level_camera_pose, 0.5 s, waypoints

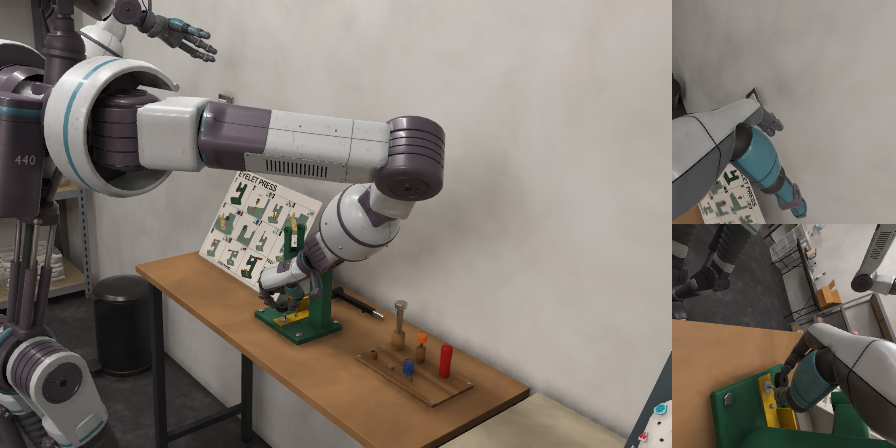R -96 765 1560, 6 87 49, -98 -5 20, 13, tips 20 36 153, 23 82 154, 9 55 79. L -365 193 2081, 96 27 -9, 4 -44 -90, 119, tips 21 14 152, 30 -130 154, 6 -130 154. Base. Camera 837, 2 33 94, 100 -5 0
R476691640506587549402495520013t500500500i500500500m500500500 L409548770596527491504456410119t500500500i500500500m500500500 B500500500

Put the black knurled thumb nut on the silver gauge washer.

R477693641506587549402495521000t501508499i501494498m500501499
